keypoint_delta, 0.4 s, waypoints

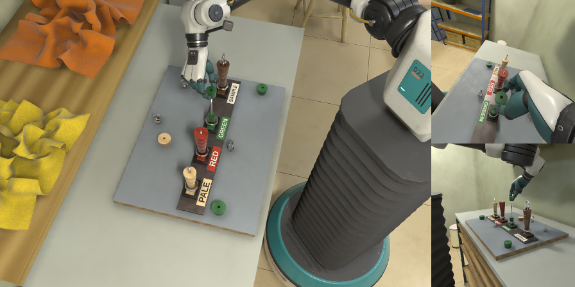R -15 948 750, 35 93 -15, -40 0 -92, 14, tips 15 26 124, 15 65 125, 7 45 62, -10 42 56, -22 42 51. Base. Camera 1162, 0 86 52, 100 0 0

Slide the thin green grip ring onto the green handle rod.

R501544499494501486505501512t500508498i501492498m500500500r500500501l501500500 B500500500
